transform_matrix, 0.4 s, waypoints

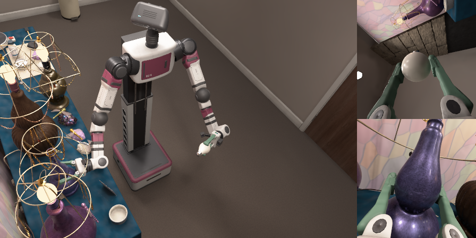R 345 -657 155, -7 -98 20, -100 7 0, 87. L 584 41 196, 33 -91 25, 19 -20 -96, 56. Camera 1119 -652 1460, -47 41 -78, 53 84 12
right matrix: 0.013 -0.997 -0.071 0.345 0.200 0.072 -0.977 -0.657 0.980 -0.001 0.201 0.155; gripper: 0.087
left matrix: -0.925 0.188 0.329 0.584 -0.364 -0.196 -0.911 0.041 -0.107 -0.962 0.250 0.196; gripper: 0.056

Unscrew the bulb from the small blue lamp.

right matrix: 0.021 -0.997 -0.077 0.343 0.195 0.080 -0.978 -0.657 0.981 0.006 0.196 0.155; gripper: 0.078
left matrix: -0.925 0.190 0.329 0.583 -0.364 -0.198 -0.910 0.043 -0.107 -0.962 0.252 0.197; gripper: 0.050
